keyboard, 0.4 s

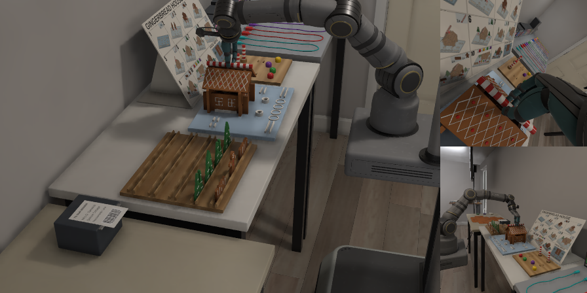R 13 738 1748, -2 100 0, 23 1 97, 9, tips 13 27 105, 18 49 106, 3 49 105. Base. Camera 1734, -1 51 86, 100 2 0

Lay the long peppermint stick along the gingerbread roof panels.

> a1 f4 x9
